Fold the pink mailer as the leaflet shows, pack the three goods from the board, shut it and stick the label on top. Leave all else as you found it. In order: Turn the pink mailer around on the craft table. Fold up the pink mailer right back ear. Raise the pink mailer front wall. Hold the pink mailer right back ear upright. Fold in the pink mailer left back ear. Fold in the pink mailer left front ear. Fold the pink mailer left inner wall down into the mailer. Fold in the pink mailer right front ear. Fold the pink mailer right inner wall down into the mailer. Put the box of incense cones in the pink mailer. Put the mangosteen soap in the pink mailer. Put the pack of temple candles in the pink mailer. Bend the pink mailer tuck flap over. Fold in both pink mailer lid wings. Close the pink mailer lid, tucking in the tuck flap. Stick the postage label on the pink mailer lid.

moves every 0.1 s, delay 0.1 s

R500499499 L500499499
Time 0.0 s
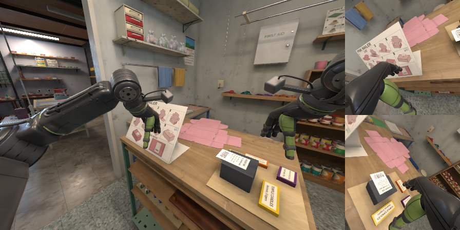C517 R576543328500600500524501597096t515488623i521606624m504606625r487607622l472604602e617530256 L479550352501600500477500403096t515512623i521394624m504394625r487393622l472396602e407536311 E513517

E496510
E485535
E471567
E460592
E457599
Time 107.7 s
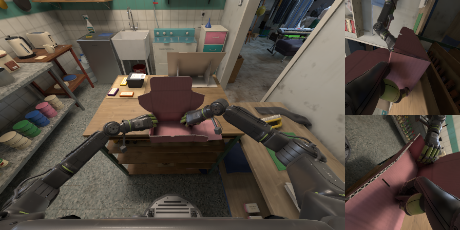C547 R528638358507594534400509496015t513543622i524555619m502592623r487591622l473583609e599590293 L469634356527574562406535499009t518466624i521442623m504441624r488438622l474432610e392607268 E500548

Rm504498503 L500523501t501473489i499507498m500504498r500505498
Rm505495504 L500518501t503461479i499514494m500508496r500507497l498505499
Rm507492504 L500513501504501499500t503460478i499514494m500509496
Rt503512496m507491504 L500508501
Rt502511496m507492504 L499503501505501500500l499504499
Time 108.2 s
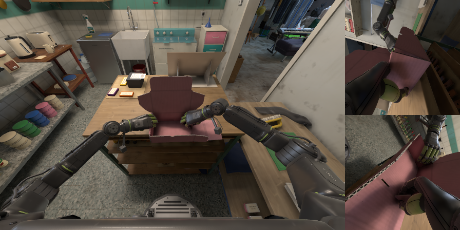C547 R528637358506594534400508496015t514543622i524556620m503590625r487591622l473583609e599590292 L469634356526575561406534498006t517464624i520445622m504442624r488438622l474432609e392607267 E500548

Rm507495503 L499499501
L499498501
L500498501505501498500
hold
Li500513494m501509496l498503500
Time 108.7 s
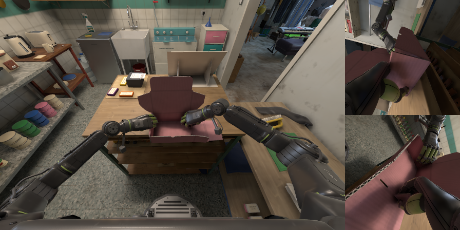C548 R528637357505594534400507496014t515544623i524557620m505588626r487591622l473583609e600590291 L469633354525575561405532499006t518464624i520444622m504442624r488438622l474432609e392606266 E500548

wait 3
L499503501
L499507501
L499512501
L499516501
L499520501
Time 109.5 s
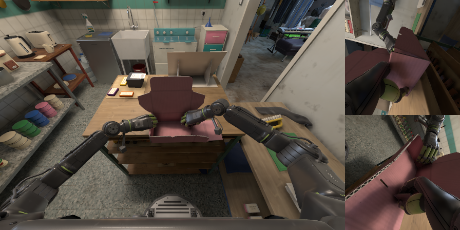C548 R528637357505594535400507497014t515544623i524557620m505588626r487591622l473583609e600590291 L469633355526574562406533499006t518464624i520445622m505442624r488438622l474432609e392607267 E500548

L499524501
L499524501
hold
hold
L500511501501500499500t502470485i500510496m500507497r500505498l499503500
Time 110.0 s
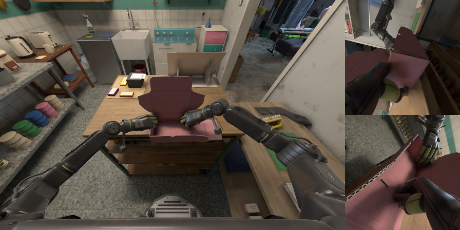C547 R528637358505593535400506497014t515544623i524557620m505589626r487591622l473583609e599590292 L468634356525574562405532500005t518463623i520444622m505442624r488438622l474432609e392606268 E500548

L501500501498500500500t500489496i500504499m500502499r500502499l500501500
L503495502494502503500t501502500i500499500m500499500r500499500l500499500
L504493501489504508500t501504500i500497500m500497500r500497500l500497500
L506494500483504511500t500505500i500495500m500495500r500494500l499494500
L506498500479503513500t498519500i500480501m500484500r500486500l499485500
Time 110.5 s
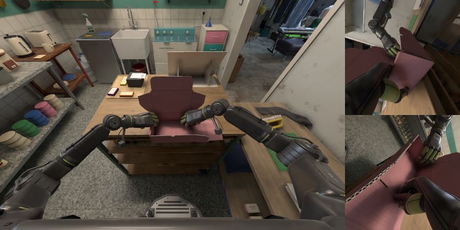C548 R528637357505594534400507497013t516544623i524557621m506587626r487591622l473583609e601590291 L470632355520584551403524498010t518466624i521442623m505440625r487437622l474431609e393603273 E500548

L506500501478503513500t498534499i500469502m500478501r500480500l499479499
L505501501480503512500t498528500i500476502l500485499
L504502501483503510500t499514500m499486500r500487499l500495500
L503504501487503508500t499501500l500499500
L503508500492502505500
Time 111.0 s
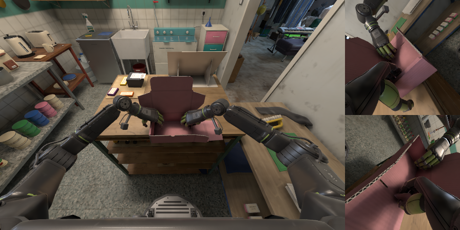C548 R528637357505594534400507497013t516544623i524557621m506587626r487591622l473583609e600590291 L471632353502599515400502499068t515497624i521413626m505416625r487415622l473410609e402596291 E500548

L502511500496500503500t500498500r500499500
L501512500498500502500
L501511501
L500510500
Li500498500
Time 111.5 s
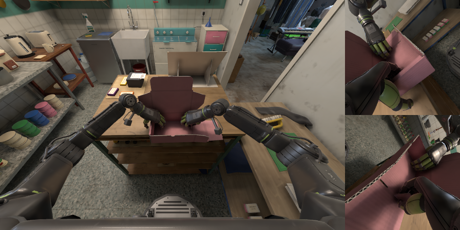C548 R528637357505594535400507497014t516544623i524557621m506587626r487591622l473583609e600590291 L472636353498600507400497501067t515494624i521413625m504412625r487411621l473409609e406595295 E500548

Li501498500
hold
Rt500508497i499495499m499503500 Li501497500
R506516497497499495500t500503499i500498499m500501500 L500510500
R505512498t500499500i500501500r500501500l500501500 L500512500i501497501
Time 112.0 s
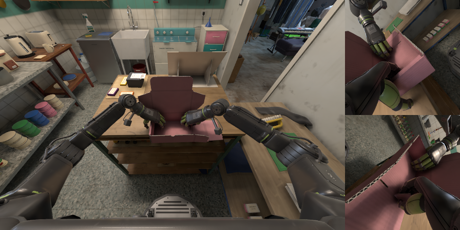C548 R528637357505594535400507497014t515544623i524557620m504588625r487591622l473583609e600590291 L472636353499600507400499501067t515494624i521413625m504412625r487411621l473409609e406596294 E500548

R503507499498500496500t501497500i501504501m502502501r500504500l500503500
R501503499499500498500t501495500i501506501m502504501r500506500 Li500496501
R500499500500500499500t501468501i501524504m502516500r500512500l500511497
R499496500t500457502i501542504m501522500l500517494 Li500494500
R498493500501500500500t500456500i497554498m500520498r500508500
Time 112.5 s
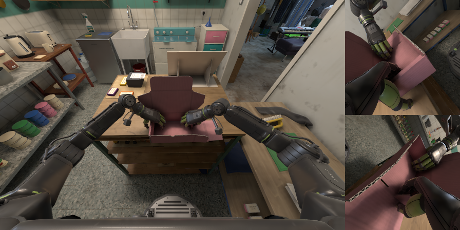C548 R528636356506594534400508497041t515526624i525567622m505598626r487600622l473591608e600590290 L472636353500600507400499501066t515494624i522415625m504412625r487411621l473409609e406596294 E500548

R498492500t500471498i494546493m499505499r500505500 Li499493500
R503485496499500499500t500485498i494520494m499497500l499504498 Li499492500
R509478490497500498500i498497502
R514478486495502502500i501489506e516487493
R516481484494504509500e521490485 Li499492500
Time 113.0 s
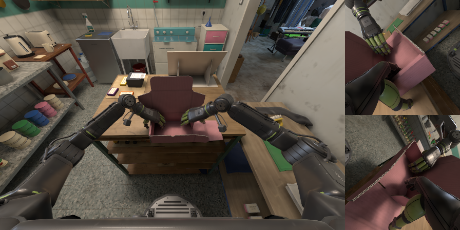C548 R530628353507595532400508497096t515488623i520613621m504607625r487607622l472604602e603587290 L472636353500600506400500501066t515494624i522414625m504412625r487411621l473409609e406596294 E500548

R517483482493507515500
R518485481492509519500
R519487481492510521500 Li499491500
R518489480492510521500
R513494477492507521500
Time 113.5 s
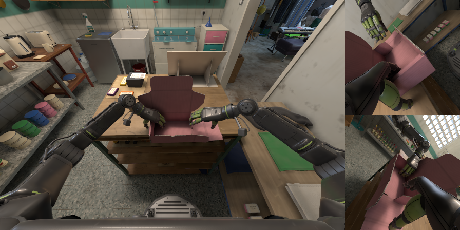C548 R538620343480596520404477514096t515488623i521604625m504607625r487607622l472604602e616584276 L471636353500600506400500501066t515494624i521413625m504412625r487411621l473409609e406596294 E500548

R507500473493505521500 Li499490500
R501507469495503522500
R496512469496502520500
R489512483497501513500
R483509498 Li499489499
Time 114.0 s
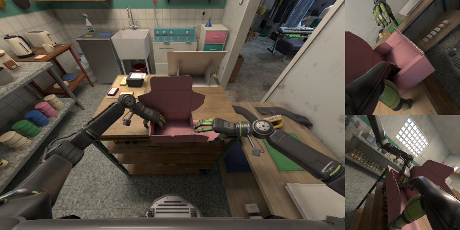C548 R538621327447584514420445525096t515488623i521604625m504607625r487607622l472604602e623586256 L471636353500600507400499501066t515494624i521413626m504412625r487411621l473409609e406596294 E500548

R480508506499499502500
R481507507
R490504511499498500500e491506515 Li499489499
R499501516499496499500 Li499489499
R501499518499496499500 Li499489499
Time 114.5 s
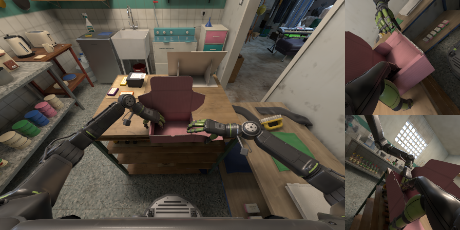C548 R531625331444582511421443523096t515488623i521604625m504607625r487607622l472604602e618592260 L471636353500600507400499502067t515494624i521412626m504412625r487411621l473409609e406596294 E500548

R499499519499496499500
R495499519499495498500
R491499518499495498500
R488499516499495499500t498501500 Li500489499
R486499514499495499500
